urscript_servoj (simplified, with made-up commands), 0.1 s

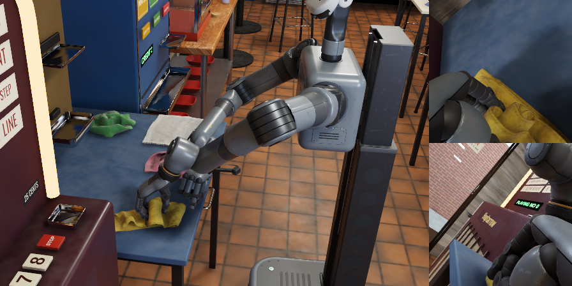R joints 50 23 -71 91 -154 8 -151, 433 257 803, 23 62 -75, 24 71 66, 0, tips 24 43 81, 23 47 124, 6 44 75, -13 40 67. L joints 91 83 -123 123 43 -41 88, 532 275 792, -15 0 -99, -98 -9 15, 25, tips 17 -25 124, 25 -67 125, 6 -67 125, -14 -68 121. Torso joints 573. Base. Camera 279 1497 1705, 6 -87 -48, -100 -9 3
right: servoj([0.8802, 0.4011, -1.2331, 1.5865, -2.6866, 0.1321, -2.6428])
right: rq_move(255)
right: set_thumb([0.024, 0.043, 0.081])
right: set_index([0.023, 0.047, 0.124])
right: set_middle([0.006, 0.044, 0.075])
right: set_ring([-0.013, 0.040, 0.067])
left: servoj([1.5886, 1.4568, -2.1466, 2.1400, 0.7551, -0.7153, 1.5391])
left: rq_move(188)
left: set_thumb([0.017, -0.025, 0.124])
left: set_index([0.025, -0.067, 0.125])
left: set_middle([0.006, -0.067, 0.125])
left: set_ring([-0.014, -0.068, 0.121])
set_torso([0.573])
set_base([0.000, 0.000, 0.0000])

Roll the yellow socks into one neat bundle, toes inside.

right: set_thumb([0.024, 0.044, 0.080])
right: set_index([0.024, 0.046, 0.124])
right: set_ring([-0.013, 0.041, 0.067])
left: servoj([1.5882, 1.4536, -2.1453, 2.1358, 0.7584, -0.7143, 1.5376])
left: rq_move(211)
left: set_thumb([0.017, -0.030, 0.124])
left: set_index([0.025, -0.062, 0.125])
left: set_middle([0.006, -0.062, 0.125])
left: set_ring([-0.014, -0.064, 0.121])
set_base([0.000, 0.000, -0.0002])
